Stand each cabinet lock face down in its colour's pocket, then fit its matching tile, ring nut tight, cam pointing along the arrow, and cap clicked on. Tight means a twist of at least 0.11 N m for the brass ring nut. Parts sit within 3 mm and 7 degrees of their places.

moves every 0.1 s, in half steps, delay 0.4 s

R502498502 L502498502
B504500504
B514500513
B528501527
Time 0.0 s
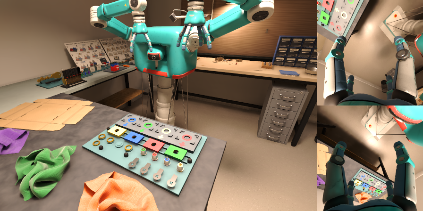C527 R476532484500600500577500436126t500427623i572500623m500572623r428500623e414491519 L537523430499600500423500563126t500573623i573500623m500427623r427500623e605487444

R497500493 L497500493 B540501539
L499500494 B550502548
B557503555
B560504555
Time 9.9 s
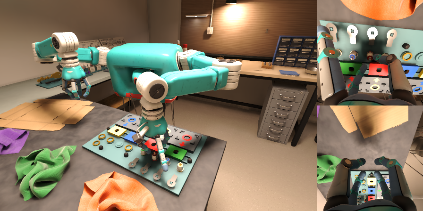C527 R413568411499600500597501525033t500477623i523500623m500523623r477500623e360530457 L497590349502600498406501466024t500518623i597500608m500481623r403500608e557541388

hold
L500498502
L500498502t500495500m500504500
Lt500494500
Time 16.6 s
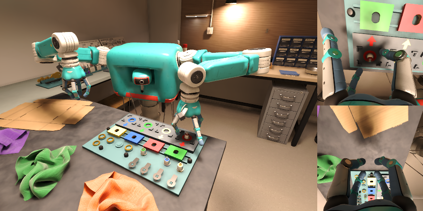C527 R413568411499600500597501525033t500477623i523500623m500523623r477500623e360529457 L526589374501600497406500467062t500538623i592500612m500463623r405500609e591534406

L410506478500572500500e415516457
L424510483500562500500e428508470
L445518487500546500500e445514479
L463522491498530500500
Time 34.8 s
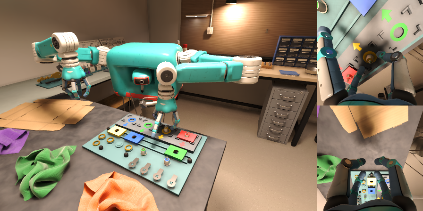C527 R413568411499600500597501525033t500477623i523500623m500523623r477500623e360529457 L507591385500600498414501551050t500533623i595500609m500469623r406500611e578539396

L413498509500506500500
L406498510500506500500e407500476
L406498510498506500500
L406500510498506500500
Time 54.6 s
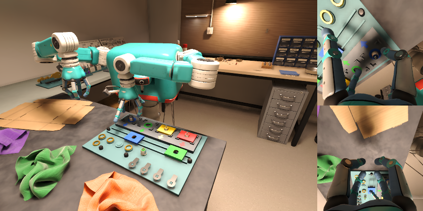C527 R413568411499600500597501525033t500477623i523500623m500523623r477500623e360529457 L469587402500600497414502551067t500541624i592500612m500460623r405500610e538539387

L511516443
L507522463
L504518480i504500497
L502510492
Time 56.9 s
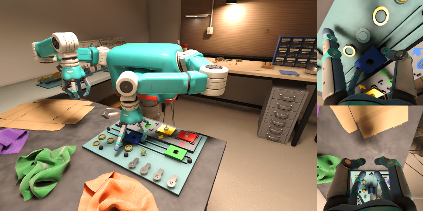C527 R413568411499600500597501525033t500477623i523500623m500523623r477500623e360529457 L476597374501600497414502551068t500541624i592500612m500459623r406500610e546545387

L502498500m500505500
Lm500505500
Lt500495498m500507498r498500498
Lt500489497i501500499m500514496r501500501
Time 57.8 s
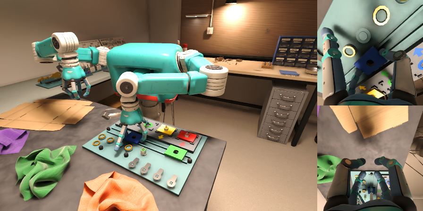C527 R413568411499600500597501525033t500477623i523500623m500523623r477500623e360529457 L476597374501600497414502551060t500536623i593500612m500463623r406500611e546545387

L500494502
L500484502i495500503r506500503
L499470504i494500503r505500503
L500454510r505500503
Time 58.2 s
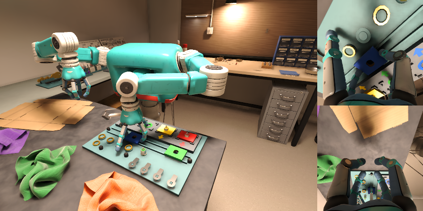C527 R413568411499600500597501525033t500477623i523500623m500523623r477500623e360529457 L476597374501600497414502551058t500535623i586500616m500463623r414500616e546545387

L499446518i496500502r505500502
L495464538i496500502r503500501
L490488559
L486500583i497500501r501500500
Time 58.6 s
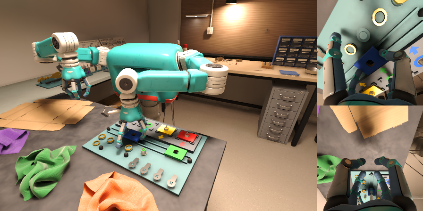C527 R413568411499600500597501525033t500477623i523500623m500523623r477500623e360529457 L476593375501600497414502551058t500535623i581500620m500463623r420500620e546544387

L483500597
L484500595500500498500
L485500579
L489504557
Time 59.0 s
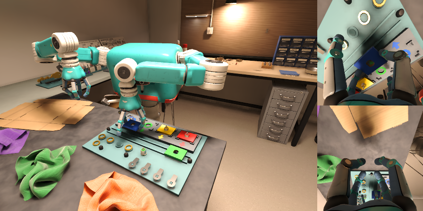C527 R413568411499600500597501525033t500477623i523500623m500523623r477500623e360529457 L474588384500600497414502551058t500535623i577500622m500463623r424500621e545541387

L494508540
L497512524
L498514512
L499510504
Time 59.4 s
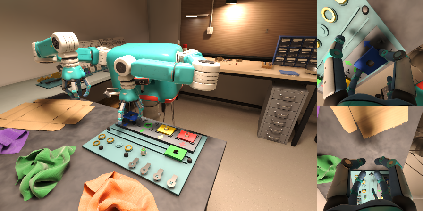C527 R413568411499600500597501525033t500477623i523500623m500523623r477500623e360529457 L470588403501600497414503551058t500535623i575500622m500463623r425500622e539541387

L502504502
L502500500
L500498500
hold
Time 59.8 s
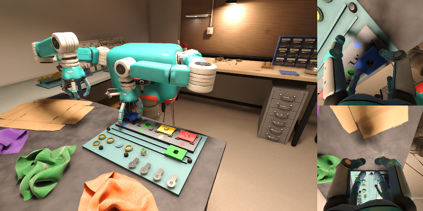C527 R413568411499600500597501525033t500477623i523500623m500523623r477500623e360529457 L469592407501600497414502551058t500535623i575500622m500463623r425500622e536542387

hold
hold
L496496501
L494496501
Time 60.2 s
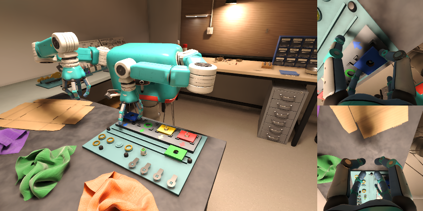C527 R413568411499600500597501525033t500477623i523500623m500523623r477500623e360529457 L469592407501600497414502551058t500535623i575500622m500463623r425500622e536543387

L496498501
L500500502
L500502502
hold
hold
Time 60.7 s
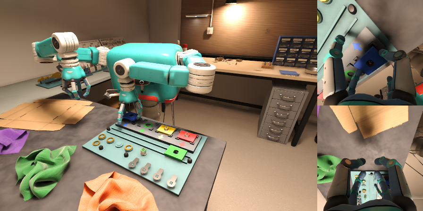C527 R413568411499600500597501525033t500477623i523500623m500523623r477500623e360529457 L468592407501600497414502551058t500535623i575500622m500463623r425500622e536543387

L502498502
hold
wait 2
L502504500500498500500
L502510500
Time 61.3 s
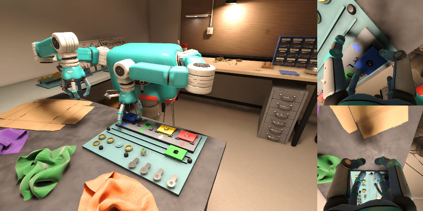C527 R413568411499600500597501525033t500477623i523500623m500523623r477500623e360529457 L468593407501600497414502551058t500535623i575500622m500463623r425500622e535543387

L502510502
L500508502
L500506502
L500504502
hold
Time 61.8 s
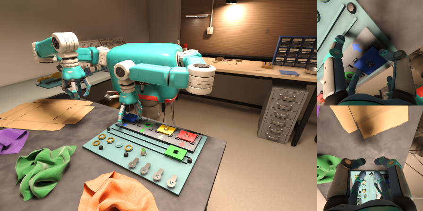C527 R413568411499600500597501525033t500477623i523500623m500523623r477500623e360529457 L468594407501600497414502550058t500535623i575500622m500463623r425500622e536544387

Lt500490498m500515496
Lt500497499m500505499
L502496502t500501500m500499500
Lt500502500m500498500
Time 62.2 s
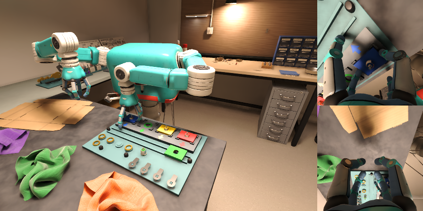C527 R413568411499600500597501525033t500477623i523500623m500523623r477500623e360529457 L468596407501600497414502550058t500535623i575500622m500463623r425500622e535545387

Lt500503500m500497500
Lt500503500m500497500
Lt500503500i501500499r499500499
Lt500503500i510500495r491500495
Li514500492r488500494
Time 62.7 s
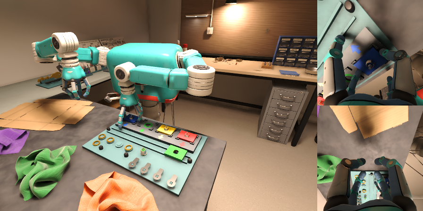C527 R413568411499600500597501525033t500477623i523500623m500523623r477500623e360529457 L468596407501600497414502550062t500537623i575500622m500461623r425500622e535545387

Li513500493r484500491
Li510500493r489500493
L500494500t500498500i510500493m500504500r490500492
L500482500t500489500m500512500
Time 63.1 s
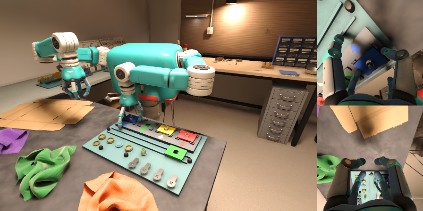C527 R413568411499600500597501525033t500477623i523500623m500523623r477500623e360529457 L468596407501600497414502550068t500541623i579500620m500459623r421500620e535545387

L502468500t500488500
L502458498500498500500t500488500m500512500
L504458489500494500500t500488500m500512500
L510472467500484500500t500489500m500512500
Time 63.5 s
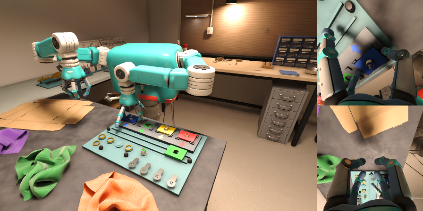C527 R413568411499600500597501525033t500477623i523500623m500523623r477500623e360529457 L468595407501600497414502550067t500541623i593500611m500460623r407500611e535545387

L518488449500474500500t500497499m500505498
L525496425500464500500t500498500m500503500
L530496410500456500500t500498499m500503499
L531496402500454502500t500492498i499500501m500510497r501500501
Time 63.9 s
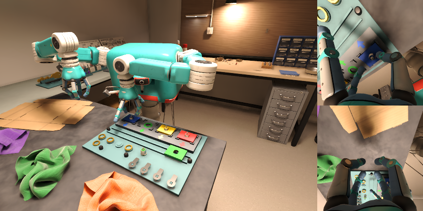C527 R413568411499600500597501525033t500477623i523500623m500523623r477500623e360529457 L469588405501600497412502547037t500525623i596500609m500474623r404500608e536541387

L532496400500454502500t500500501i500500499m500501500r500500501e534492503
L531496402500452502500t500497499i499500500m500506498
L531496404500454500500t500501501i501500499m500497502
L529498416498460500500t500497499m500503499r501500501
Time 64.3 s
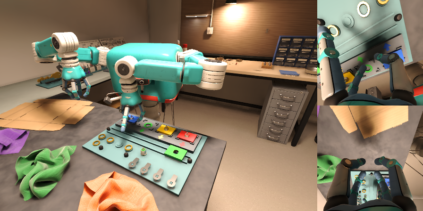C527 R413568411499600500597501525033t500477623i523500623m500523623r477500623e360529457 L475587387501600498402501520028t500521622i596500609m500480622r404500608e544540387

L524502429498466500500t500494497i500500499m500508496r504500503
L516506448498474502500t500499500i503500497m500501500r500500499
L511510465500482502500t500503502m500496503r499500499
L506508481500490500500i503500497m500493504
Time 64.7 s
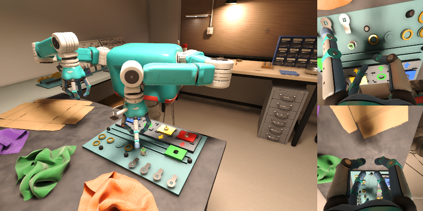C527 R413568411499600500597501525033t500477623i523500623m500523623r477500623e360529457 L482586366501600498401500485021t500518622i593500611m500484622r404500609e550539387

L503504493i503500497
Li503500497
Lm500499500
hold
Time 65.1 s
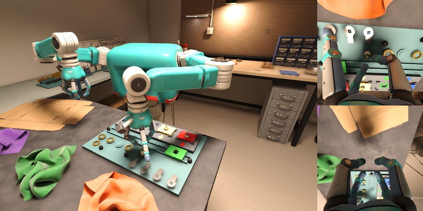C527 R413568411499600500597501525033t500477623i523500623m500523623r477500623e360529457 L486588355500600498405499467019t500517622i593500612m500484622r405500609e550540387

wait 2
L506500503498498500500
L510506502
L508510502500498500500
L504514501
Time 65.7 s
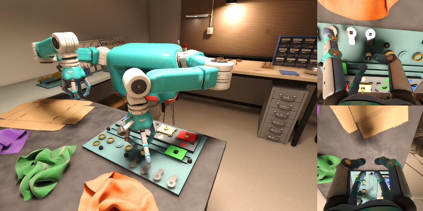C527 R413568411499600500597501525033t500477623i523500623m500523623r477500623e360529457 L486589355500600497406499467024t500519623i592500612m500481623r404500608e550541387

L500520502
L500522502
L500518502
L500510500
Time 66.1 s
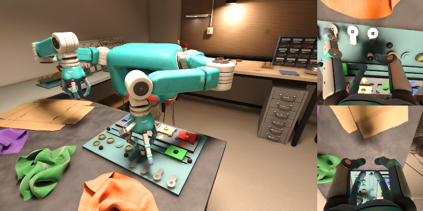C527 R413568411499600500597501525033t500477623i523500623m500523623r477500623e360529457 L487591355500600497406499466024t500519623i592500612m500481623r404500608e551541387

L502504500
hold
hold
Lt500495500i504500496m500504500
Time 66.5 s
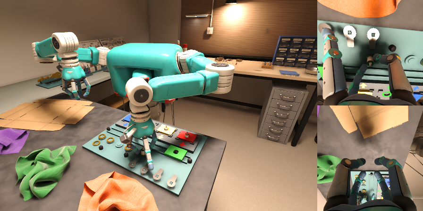C527 R413568411499600500597501525033t500477623i523500623m500523623r477500623e360529457 L487596355501600497406500466024t500519623i592500612m500481623r404500608e551544387

Lt500494500m500505500
Lt500494500m500505500
Lt500494500m500506500
Lt500497498m500504498
Lt500493496i502500498m500511494r503500503
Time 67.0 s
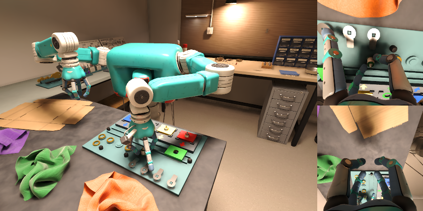C527 R413568411499600500597501525033t500477623i523500623m500523623r477500623e360529457 L487596355501600497406499466023t500518623i592500612m500482623r404500608e552544387

Lt500489493i499500500m500517490r505500504
Lt500488493i497500502m500518489r505500504
Lt500487493i496500503m500518490r505500504
Li497500502r505500504
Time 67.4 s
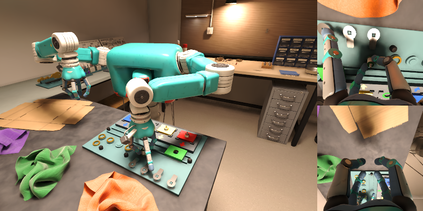C527 R413568411499600500597501525033t500477623i523500623m500523623r477500623e360529457 L487596355501600497406499466015t500513624i592500612m500485624r404500608e552544387

Lm500518490r505500504
Lt500487493r506500504
Li501500499m500519489r506500504
L500494502r505500503
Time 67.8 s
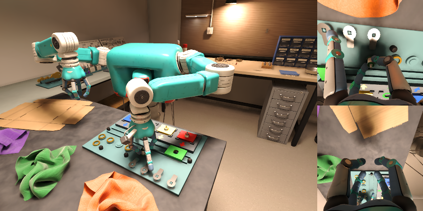C527 R413568411499600500597501525033t500477623i523500623m500523623r477500623e360529457 L487596355501600497406500466013t500513623i587500616m500486623r409500613e552544387

L500484502r505500503
L499470504
L500454508
L501446516
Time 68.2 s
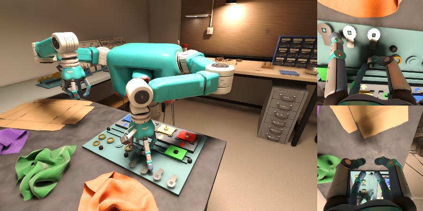C527 R413568411499600500597501525033t500477623i523500623m500523623r477500623e360529457 L487596355501600497406500466013t500513623i582500619m500486623r415500617e552544387

L503464535r502500501
L503486556
L507496577
L507498591
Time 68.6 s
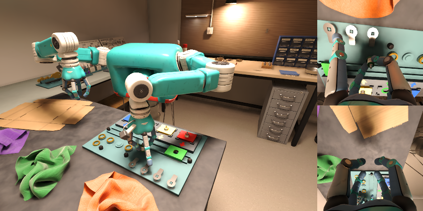C527 R413568411499600500597501525033t500477623i523500623m500523623r477500623e360529457 L487591355500600497406499466013t500513623i581500620m500486623r419500620e552541387

L508500597500500498500
L508502597
L505506587
L504512572
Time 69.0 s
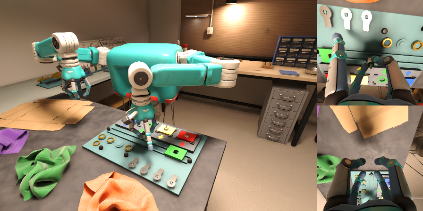C527 R413568411499600500597501525033t500477623i523500623m500523623r477500623e360529457 L487587367500600497406499466013t500513623i581500620m500486623r421500621e556539388

L504520554
L503526535
L502520521
L500510510
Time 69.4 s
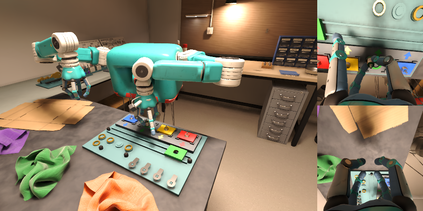C527 R413568411499600500597501525033t500477623i523500623m500523623r477500623e360529457 L488588387501600497406499466013t500513623i581500620m500486623r421500621e559539389

hold
hold
hold
hold
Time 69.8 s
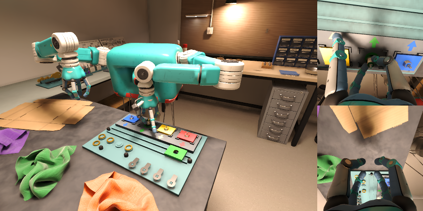C527 R413568411499600500597501525033t500477623i523500623m500523623r477500623e360529457 L489593395501600497406499466013t500513623i581500620m500486623r421500621e560541389

L502498502
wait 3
L498498500
L496500499502498502500
L496502499
L500502500500498502500
L502502502
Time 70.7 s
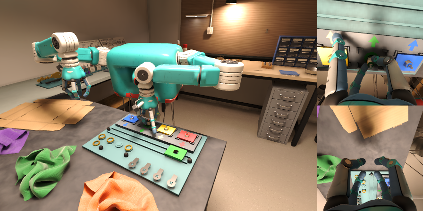C527 R413568411499600500597501525033t500477623i523500623m500523623r477500623e360529457 L489594396501600497406500466013t500513623i581500620m500486623r421500621e560542389

hold
L500500502
hold
hold
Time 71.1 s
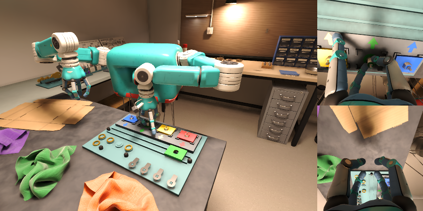C527 R413568411499600500597501525033t500477623i523500623m500523623r477500623e360529457 L488595395499600498406499465013t500512623i581500620m500486623r421500621e560543389

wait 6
Lt500493496i502500499m500510495
Lt500499500i501500500m500501500
Lt500502500m500499500
Lt500503500m500497500
Lt500504500m500497500
Lt500504500m500496500r499500499
Li505500497m500497500r494500497
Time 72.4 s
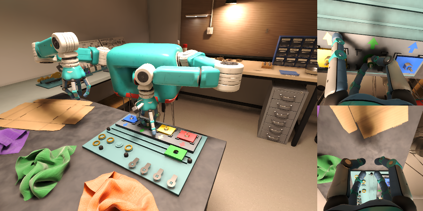C527 R413568411499600500597501525033t500477623i523500623m500523623r477500623e360529457 L488595395499600498407498464015t500513623i581500620m500485623r421500621e560543389

Lt500502500i509500494r489500493
Li508500495r489500493
Lt500501500i509500493r491500493
L502494502t500504500i507500494m500496500r492500494
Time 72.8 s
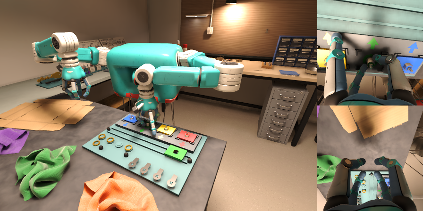C527 R413568411499600500597501525033t500477623i523500623m500523623r477500623e360529457 L488596395499600498407498464022t500518623i581500620m500482623r421500620e560543389

L502480502t500513500m500488500
L502466500t500520500i505500496m500480500r497500497
L503460496500502500500t500518500m500482500r497500497
L506462491502506500500
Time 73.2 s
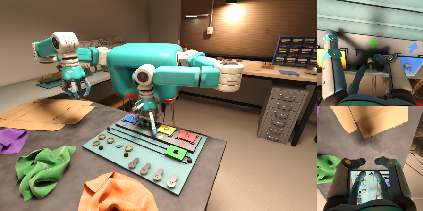C527 R413568411499600500597501525033t500477623i523500623m500523623r477500623e360529457 L488595395499600498407498464025t500519623i590500614m500481623r410500614e560543389

L515474474502514500500
L527488456504522501500t500501500e527492509
L536496440506532501500
L543498425506538501500
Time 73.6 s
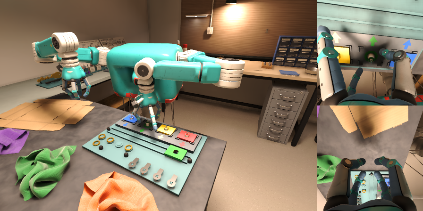C527 R413568411499600500597501525033t500477623i523500623m500523623r477500623e360529457 L488589395499600498406498466062t500538623i596500609m500463623r405500610e560540389

L546498419506542499500
L547494417506542499500
L546494419506542499500
L546498423506542499500
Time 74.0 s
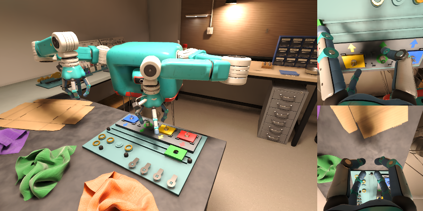C527 R413568411499600500597501525033t500477623i523500623m500523623r477500623e360528457 L495587384499600502401499484068t500541623i596500608m500460623r404500608e566538391

L540504430504538499500
L534510441502532498500
L525516458502522498500
L518522473500514498500
